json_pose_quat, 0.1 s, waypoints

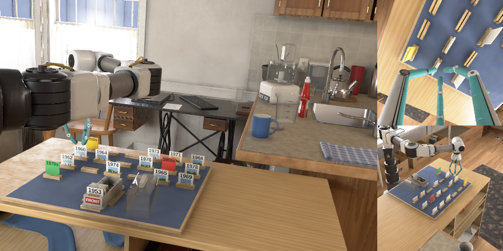R 589 -466 89, -1 0 -100, -70 71 1, 21, tips 0 -17 199, 14 8 200, -14 8 200. Base. Camera -772 -22 561, 80 -54 -27, -54 -84 8
{"arm": {"position": [0.589, -0.466, 0.089], "rotation": [0.004, 0.381, -0.925, -0.004], "gripper": 0.021, "thumb": [0.000, -0.017, 0.199], "index": [0.014, 0.008, 0.200], "middle": [-0.014, 0.008, 0.200]}, "base": [0.000, 0.000, 0.000]}

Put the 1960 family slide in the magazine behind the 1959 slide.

{"arm": {"position": [0.601, -0.469, 0.079], "rotation": [0.001, 0.381, -0.925, 0.001], "gripper": 0.020, "index": [0.014, 0.008, 0.199], "middle": [-0.015, 0.009, 0.200]}}
